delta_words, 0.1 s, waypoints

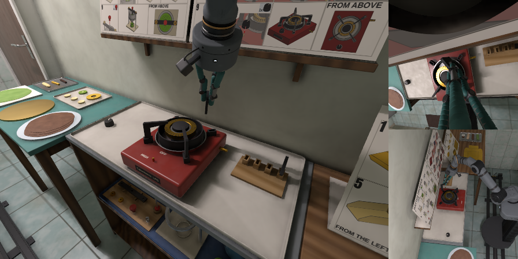R 44 215 487, -1 90 43, 100 5 -8, 14. Base. Camera 434, 0 56 83, 100 0 0

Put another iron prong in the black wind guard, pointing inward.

R left 67 down 16 away 53 tipaway 2 ccw 12 tipleft 2 close 14 B500500500
